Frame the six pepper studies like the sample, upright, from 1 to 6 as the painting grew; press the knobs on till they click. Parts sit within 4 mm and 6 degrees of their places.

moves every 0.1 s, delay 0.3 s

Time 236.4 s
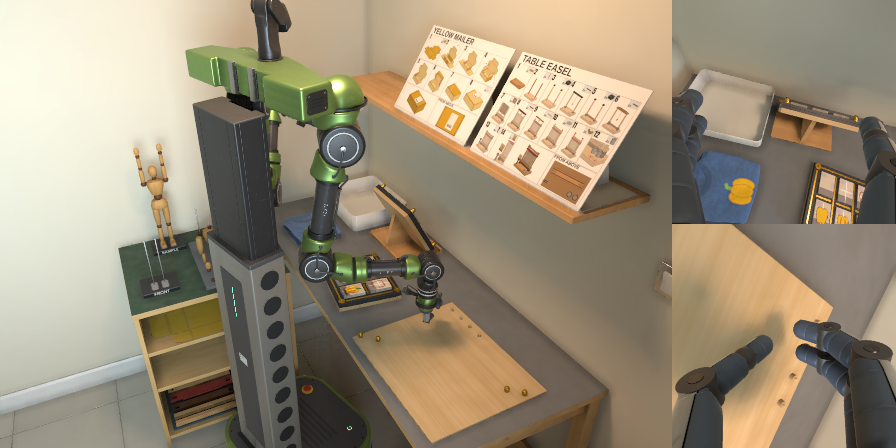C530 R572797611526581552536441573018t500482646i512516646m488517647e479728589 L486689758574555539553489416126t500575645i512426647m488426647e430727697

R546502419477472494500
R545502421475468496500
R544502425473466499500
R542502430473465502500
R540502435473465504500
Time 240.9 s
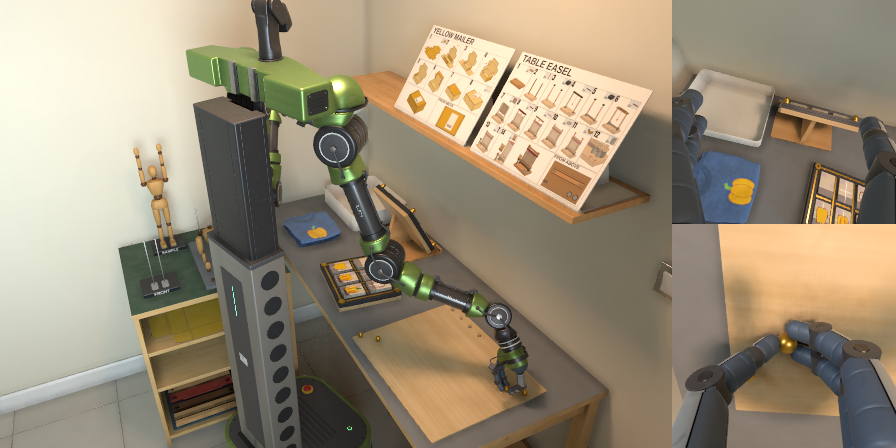C530 R615811542500600499441500581006t500489645i512511647m488512647e528725581 L486689757574555539553489416126t500575645i512426647m488426647e430727697

R482479529500496500500
R474480543500494500500t500508497i500494498
R466482558500493500500m500493498
R461484567500491500500t500509496m500492497
R457486572501491500500i500493497
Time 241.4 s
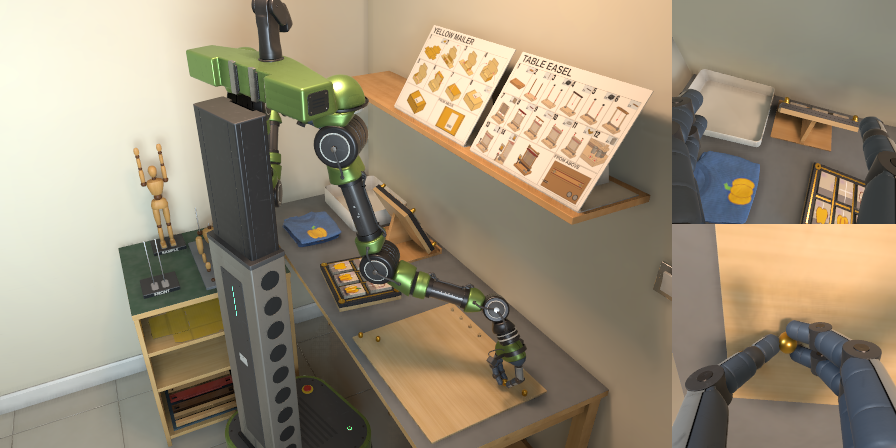C530 R612805547500600499439500579005t500489645i512511647m488512647e519728585 L486689757574555539553489416126t500575645i512426647m488426647e430727697

R456488574501490500500
R455490575501490500500m500491497
R455491576501490500500
R455492576501490500500
R456492576501490501500
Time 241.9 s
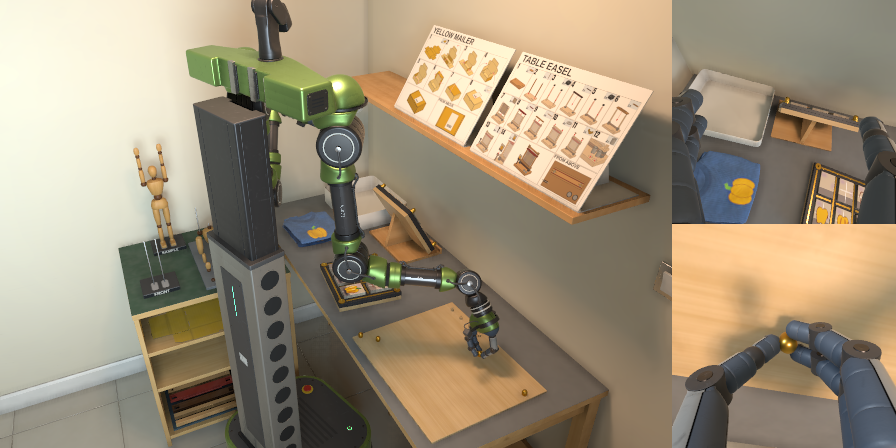C530 R596800573500600499430501572005t500489645i512510647m488512647e497730590 L486689758574555539553489416126t500575645i512426647m488426647e430727697

R456493575501490501500
R456494576501490501500
R455495576501490500500
R455495576501490500500
R455496576501490500500
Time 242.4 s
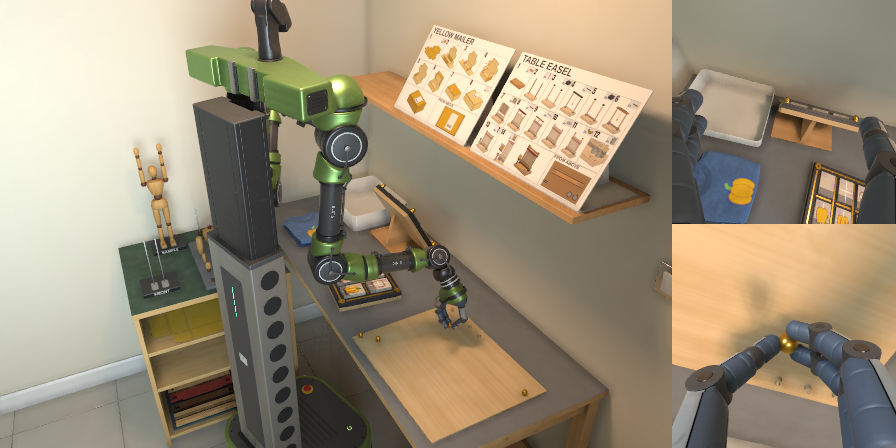C530 R579796603500600499421501562005t500489645i512510647m488512647e484728584 L486689758574555539553489416126t500575645i512426647m488426647e430727697

R456497576501490501500
R457498575501490501500
R458499573501491501500
R462500566501492501500
R466501557501493501500
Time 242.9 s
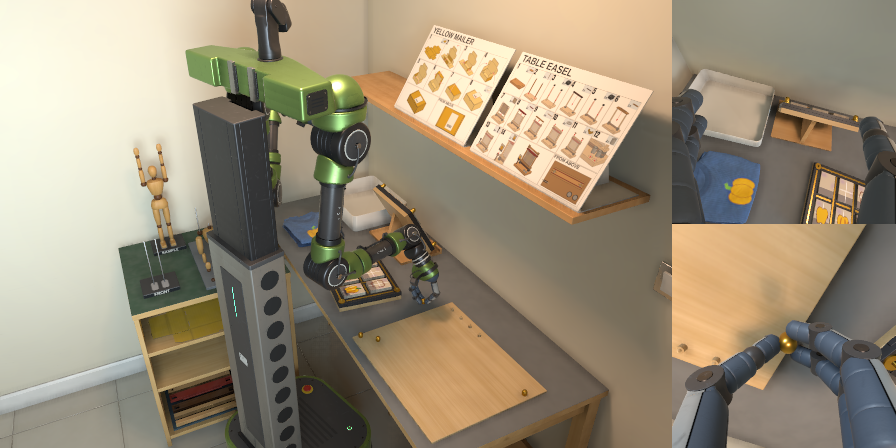C530 R561795632501600499414501550005t500489645i512510647m488512647e489729578 L486689758574555539553489416126t500575645i512426647m488426647e430727697

R474503544501494501500
R481504533
R488504520
R494502510
hold
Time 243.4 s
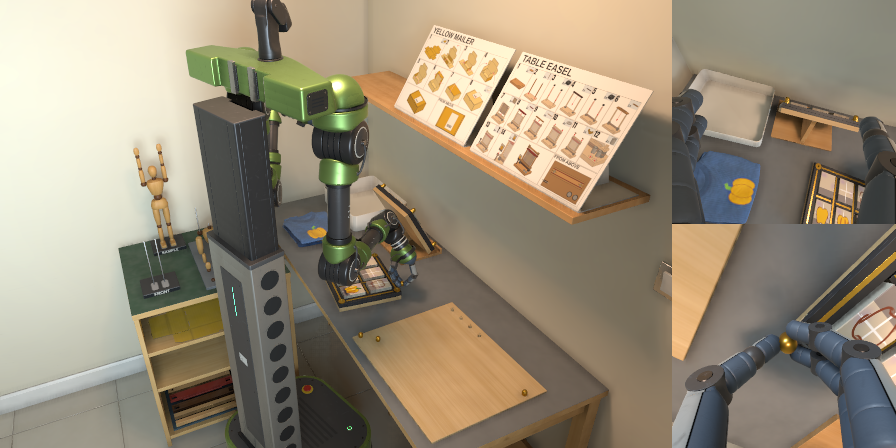C530 R547795654501600499409501541005t500489645i512510647m488512647e496730584 L486689758574555539553489416126t500575645i512426647m488426647e430727697

hold
hold
R500499499500499500500
hold
R500502499
R500506498
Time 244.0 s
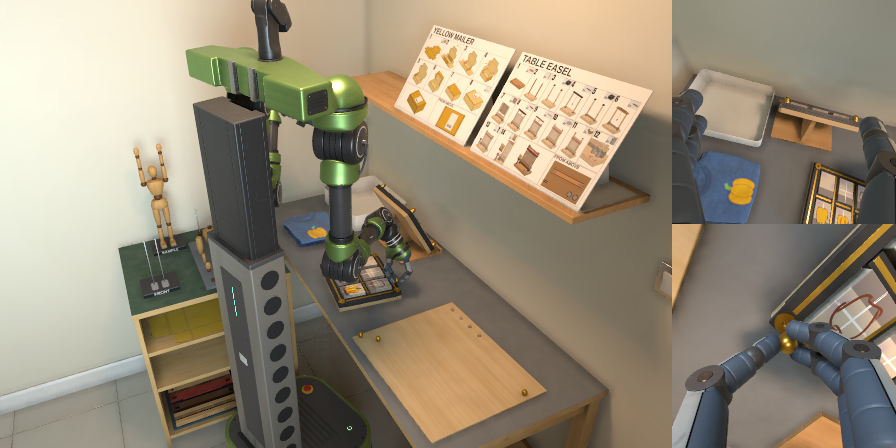C530 R545796658500600499409500540005t500489645i512510647m488512647e497730586 L486689758574555539553489416126t500575645i512426647m488426647e430727697

R500510498
R500512498
R500511499
R499510499
R499507499
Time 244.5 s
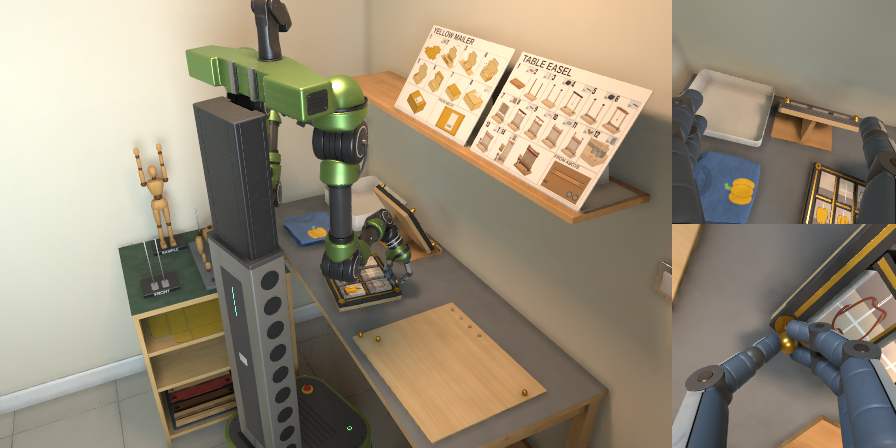C530 R545798658500600499408500540005t500489645i512510647m488512647e497730586 L486689758574555539553489416126t500575645i512426647m488426647e430727697

R499507499
R500507499
R500507499
R500506499
hold
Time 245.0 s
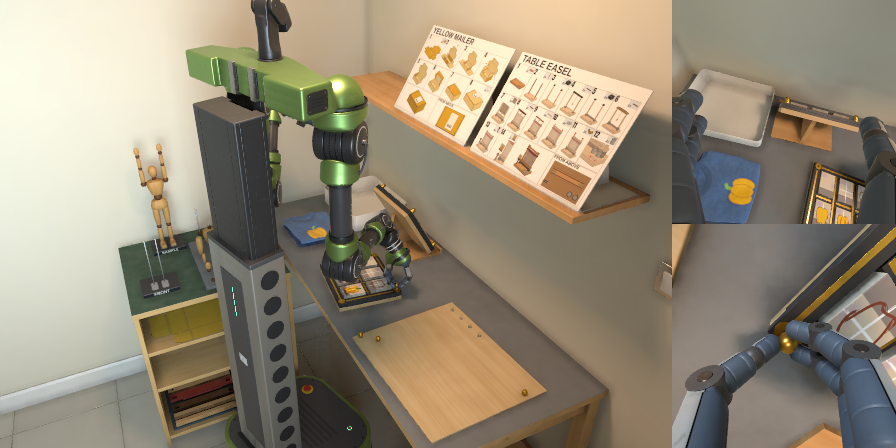C530 R545802658500600499408500540005t500489645i512510647m488512647e497730587 L486689758574555539553489416126t500575645i512426647m488426647e430727697

hold
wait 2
Rt500506498i500495498m500493497
Rt500502499i500498499m500498499
Rt500499500i500501500m500501500
Rt500498500i500502500m500502500
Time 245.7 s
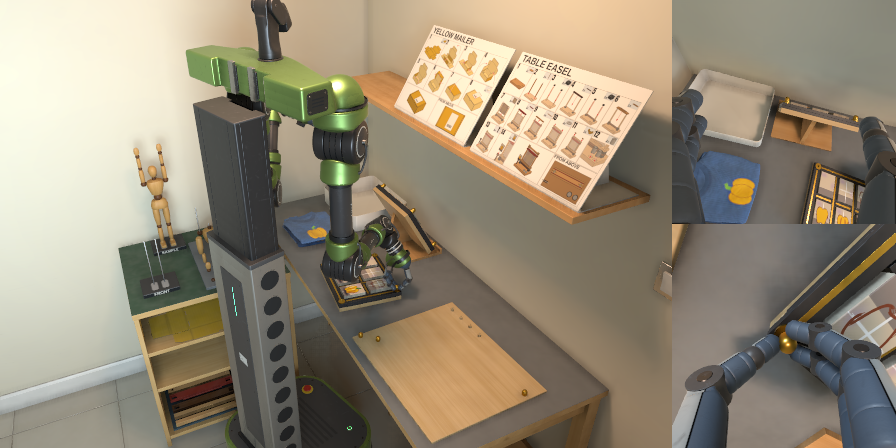C530 R545804658500600499408500540005t500489645i512510646m488511647e497730587 L486689758574555539553489416126t500575645i512426647m488426647e430727697

Rt500497500i500504500m500503500
Rt500496500i500505500m500504500
Rt500496500i500505500m500504500
hold
hold
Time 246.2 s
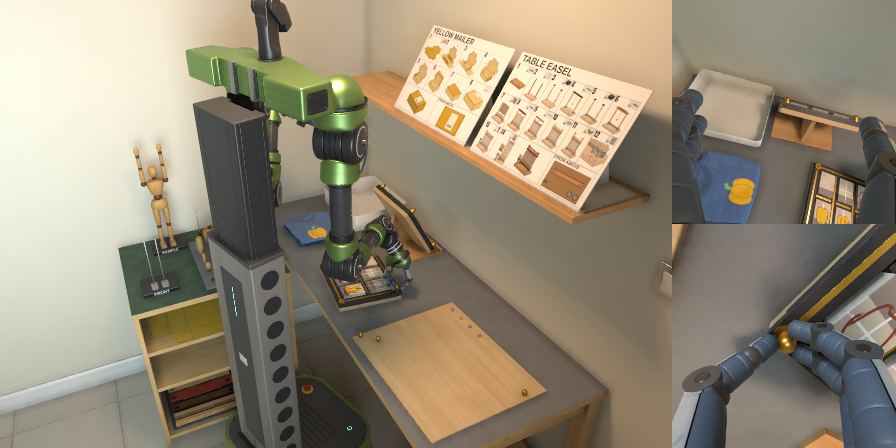C530 R545804658500600499408500540011t500486646i512513647m488514647e497730587 L486689758574555539553489416126t500575645i512426647m488426647e430727697

hold
R500498499
R500494499m500500499
R500489499
R502487497
R505487496
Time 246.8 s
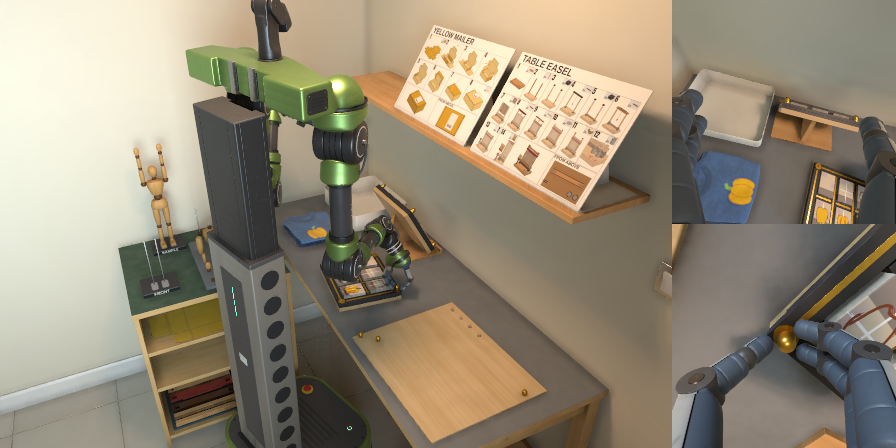C530 R545803658500600499408500540018t500482646i512517647m488517647e497730587 L486689758574555539553489416126t500575645i512426647m488426647e430727697

R508491495501500500500
R509496495
R507501496
R504505497
R501510498
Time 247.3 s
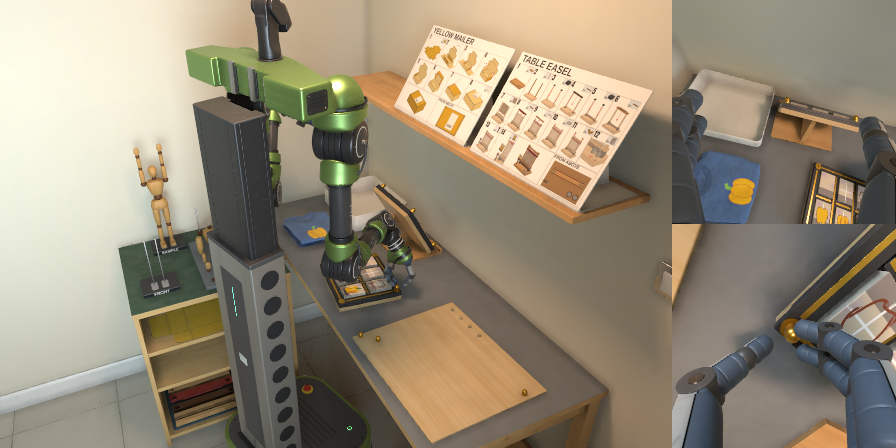C530 R547799657500600500408500540018t500482646i512517647m488517646e497730586 L486689758574555539553489416126t500575645i512426647m488426647e430727697

R500513499
R499516498m500500501
R500518498
R500517498m500503503
Ri500501502
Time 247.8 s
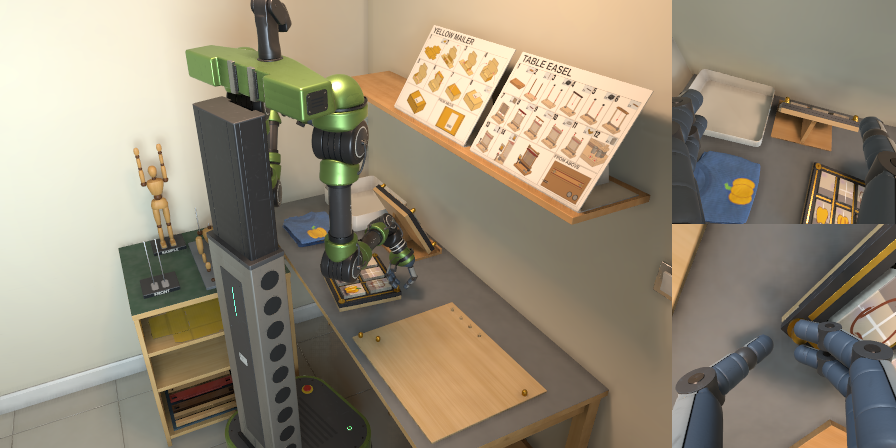C530 R548801657500600501408500540017t500482646i512517646m488515645e497730586 L486689758574555539553489416126t500575645i512426647m488426647e430727697

Ri500502503m500505504
R502516497m500507505
Ri500503504
Ri500504504m500508506
R502515497i500504505m500509507
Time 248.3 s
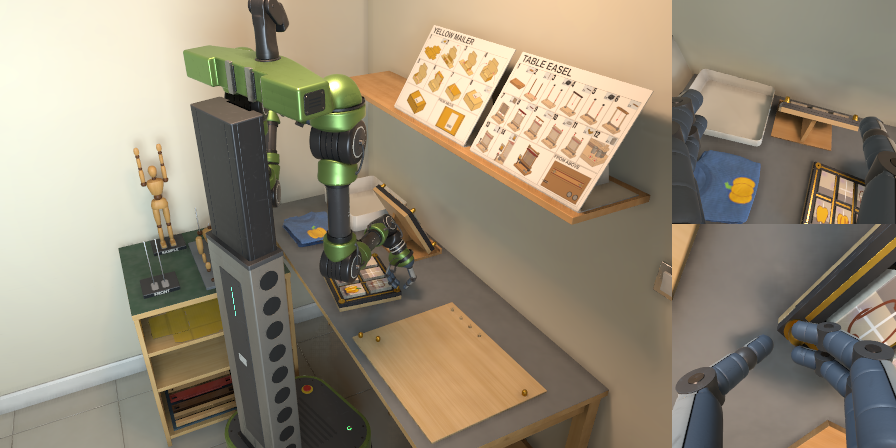C530 R548802657499600501408499539015t500482646i512515644m488513644e497730587 L485689757574555539553489416126t500575645i512426647m488426647e430727697

R502510497i500505505m500510507
R502503497m500511507
R502497497498500499500m500512506
R499491495498499499500i500505503m500512505
R492484481499496499500m500511503
R482479463499492499500i500502500m500510502
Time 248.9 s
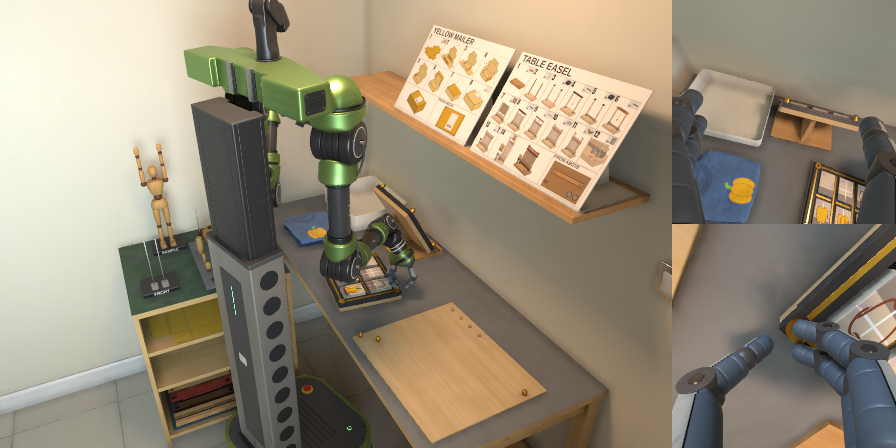C530 R548801657499600501408499539017t500482646i512517648m488515648e497730586 L486689757574555539553489416126t500575645i512426647m488426647e430727697

R473481442500487499500i500498498m500504500
R468486430500484500500i500497497m500495497
R466493422500482500500m500492496
R466497420500481500500
R466502421500481500500
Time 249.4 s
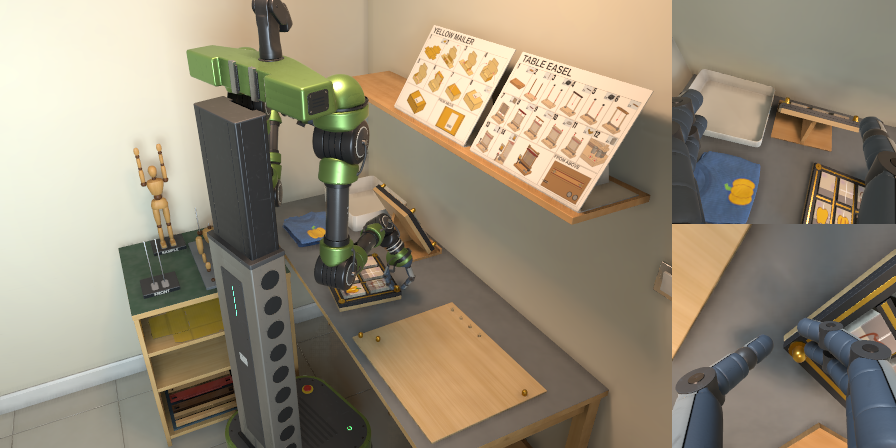C530 R544795646500600500405500531023t500482646i512519648m488525650e492729576 L486689758574555539553489416126t500575645i512426647m488426647e430727697

R467505424500481500500
R469509431500483500500
R473512440500486500500
R479515455500490500500
R485516469500493500500
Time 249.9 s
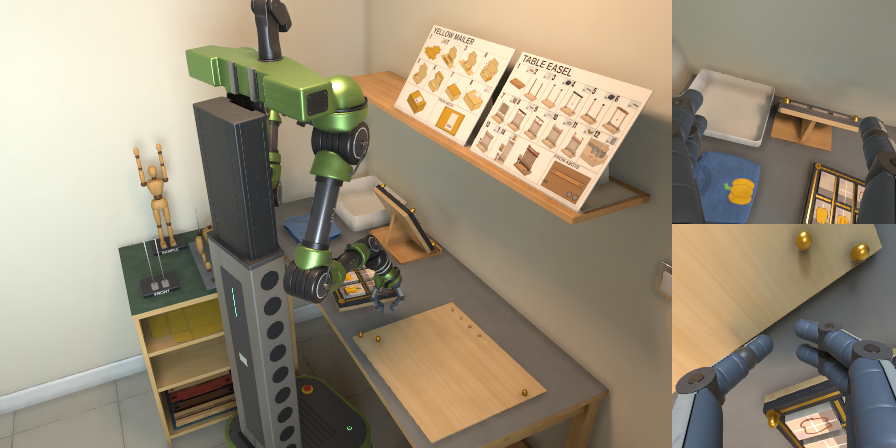C530 R531796612500600500400500504018t500482646i512517647m488517647e470712543 L486689757574555539553489416126t500575645i512426647m488426647e430727697

R492513483
hold
hold
hold
hold
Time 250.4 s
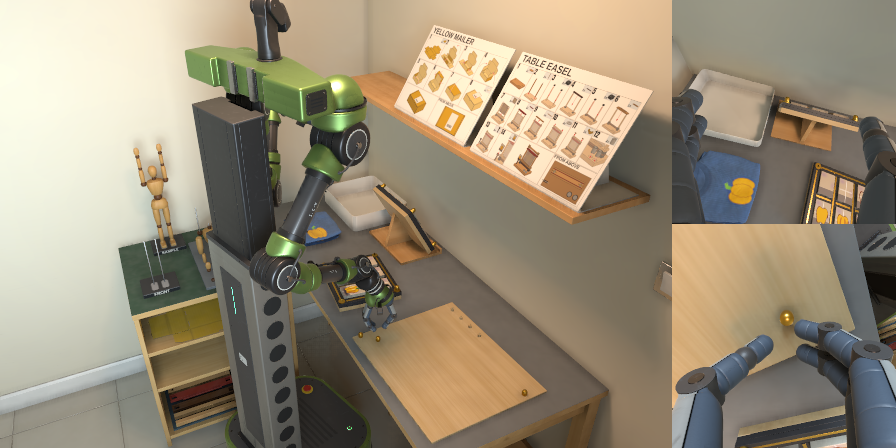C530 R525801600500600500400500494018t500482646i512517647m488517647e454705545 L486688758574555539553489416126t500575645i512426647m488426647e430727697

hold
hold
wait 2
R501501499
hold
hold
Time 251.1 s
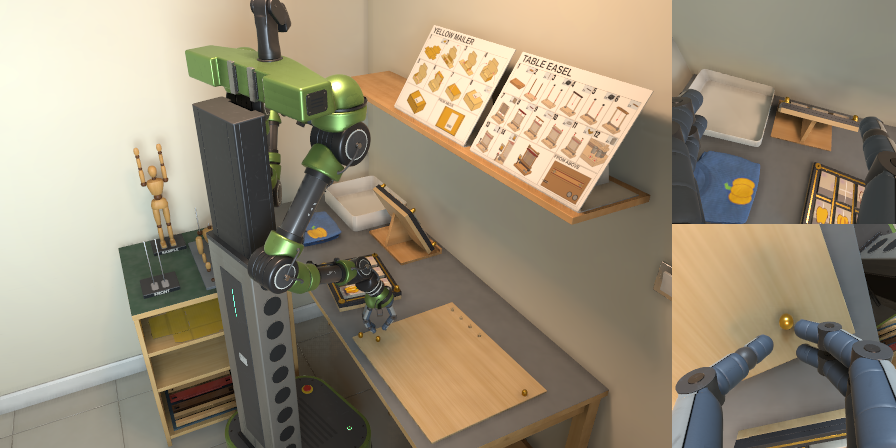C530 R525801600500600500400500494018t500482646i512517647m488517647e454705545 L486689757574555539553489416126t500575645i512426647m488426647e430727697

hold
hold
R499509499i500499500m500499500
R499519498
R499525498500499499500
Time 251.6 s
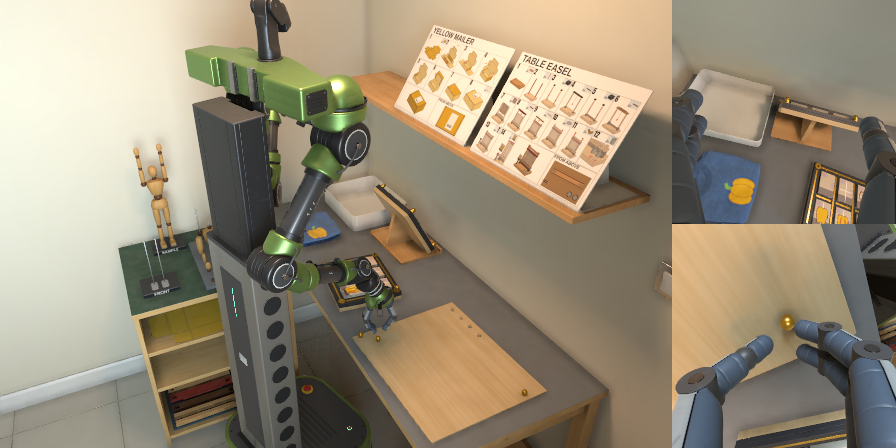C530 R525801600500600500400500494018t500482646i512517647m488517647e453705546 L486689757574555539553489416126t500575645i512426647m488426647e430727697

R500525499
R499521500
R500516500
R500510499
R500505499
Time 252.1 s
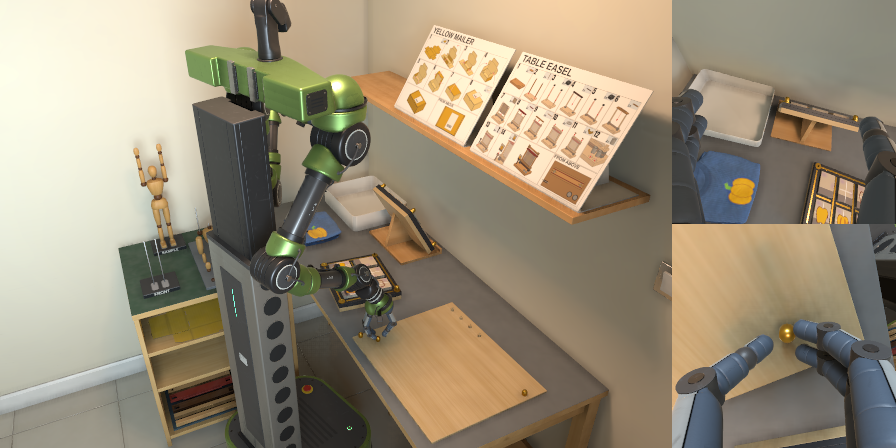C530 R525809599501600500400500493017t500482646i512516647m488517647e455707547 L486689757574555539553489416126t500575645i512426647m488426647e430727697

hold
Rt500504500i500496500m500496500
Rt500505500i500495500m500495500
Rt500505500i500495500m500495500
Rt500505500i500495500m500495500
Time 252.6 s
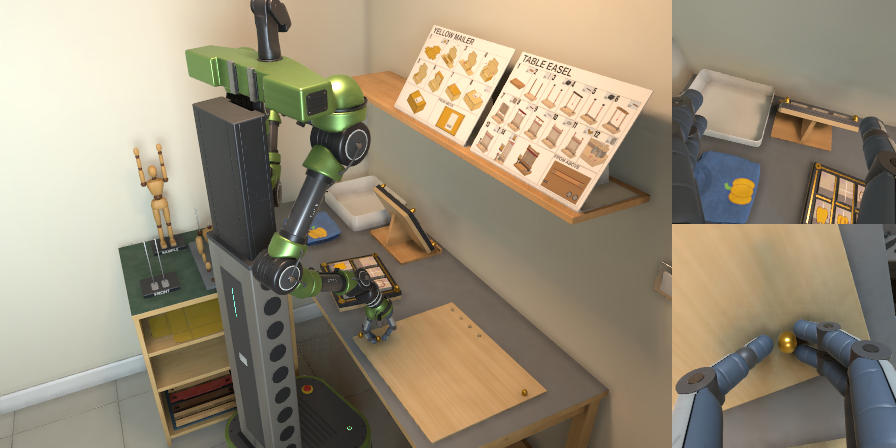C530 R525811599501600500400501493016t500483646i512516647m488516647e456708548 L486689757574555539553489416126t500575645i512426647m488426647e430727697

Rt500503500i500495500m500495500
Rt500501500i500499500m500499500
Rt500504498i500497498m500497498
Rt500508496i500496497m500495497
Rt500510496i500494497m500493497
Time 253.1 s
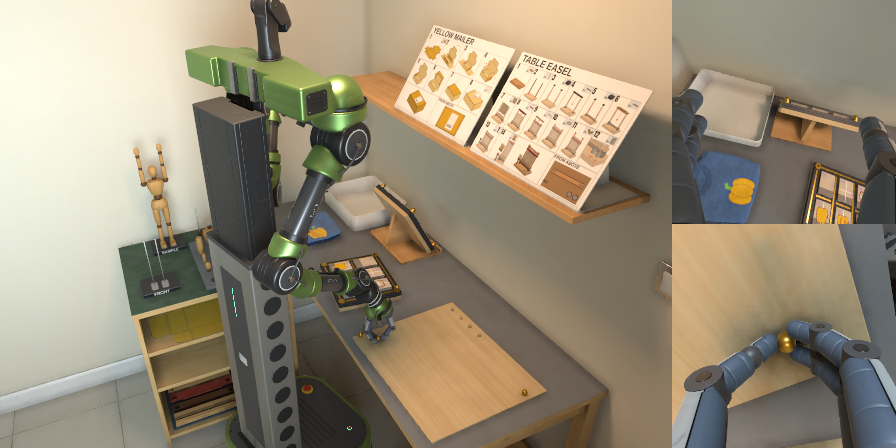C530 R525811599501600500400501493007t500487646i512511647m488511647e456708548 L486689757574555539553489416126t500575645i512426647m488426647e430727697

hold
Rt500508497
Ri500494498
hold
hold
